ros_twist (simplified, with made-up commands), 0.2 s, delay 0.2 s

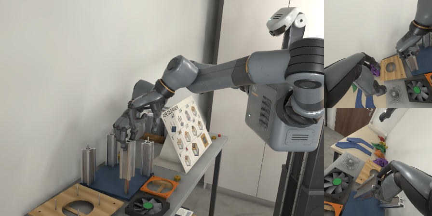R 610 -37 221, 2 0 -100, 68 73 1, 12, tips 16 25 123, 25 62 124, 6 45 64, -14 43 56. L 560 119 353, 0 -1 -100, -98 20 0, 31, tips 17 -13 124, 26 -79 125, 6 -43 74, -13 -40 67. Base. Camera 614 1025 697, -12 -95 -29, -99 10 6

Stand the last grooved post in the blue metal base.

right_twist: {linear: {x: 0.003, y: 0.000, z: -0.123}, angular: {x: 0.00, y: 0.00, z: 0.00}}
right_gripper: {position: 0.000}
right_thumb: {thumb_x: 0.000, thumb_y: 0.000, thumb_z: 0.000}
right_index: {index_x: 0.000, index_y: 0.000, index_z: 0.000}
right_middle: {middle_x: 0.000, middle_y: 0.000, middle_z: 0.000}
right_ring: {ring_x: 0.000, ring_y: 0.000, ring_z: 0.000}
left_twist: {linear: {x: 0.000, y: 0.000, z: 0.000}, angular: {x: 0.00, y: 0.00, z: 0.00}}
left_gripper: {position: 0.031}
left_thumb: {thumb_x: 0.000, thumb_y: 0.000, thumb_z: 0.000}
left_index: {index_x: 0.000, index_y: 0.000, index_z: 0.000}
left_middle: {middle_x: 0.000, middle_y: 0.000, middle_z: 0.000}
left_ring: {ring_x: 0.000, ring_y: 0.000, ring_z: 0.000}
cmd_vel: {linear: {x: 0.000, y: 0.000}, angular: {z: 0.00}}
